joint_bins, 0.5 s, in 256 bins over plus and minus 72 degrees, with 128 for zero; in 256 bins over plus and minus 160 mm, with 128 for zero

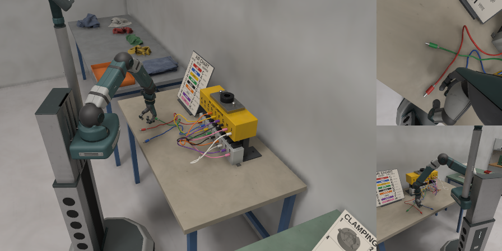R joints -66 58 87 46 46, 227 463 886, -62 -33 -71, 70 17 -69, 15, tips 17 26 106, 17 68 108, 6 43 74. Torso joints 749. Base. Camera 516 -1315 2060, 0 83 -56, 100 0 -1

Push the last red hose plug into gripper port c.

128 135 114 161 217 41 128 128 128 128 128 128 128 128 128 128 128 128 128
